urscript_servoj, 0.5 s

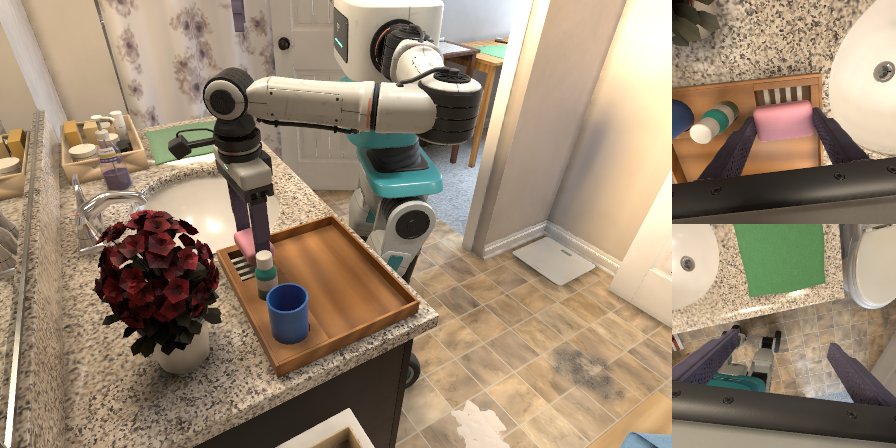R joints 146 39 -116 97 -48 98 -128, 393 -200 320, 0 0 -100, 0 -100 0, 128. L joints 96 86 -94 103 -89 93 -140, 381 482 74, -1 0 -100, 39 -92 0, 79. Torso joints 394. Base. Camera 328 1072 514, -13 -81 -57, -99 16 0
servoj([2.5506, 0.6812, -2.0183, 1.7015, -0.8295, 1.7145, -2.2403]) # right
rq_move(0) # right
servoj([1.6762, 1.5057, -1.6319, 1.8009, -1.5544, 1.6192, -2.4458]) # left
rq_move(97) # left
set_torso([0.394])
set_base([0.000, 0.000, 0.0000])

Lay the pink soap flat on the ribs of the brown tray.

servoj([2.5497, 0.6811, -2.0184, 1.7006, -0.8292, 1.7147, -2.2408]) # right
servoj([1.6423, 1.4776, -1.6472, 1.7535, -1.5638, 1.5651, -2.5085]) # left
rq_move(117) # left
set_base([0.000, 0.000, 0.0001])
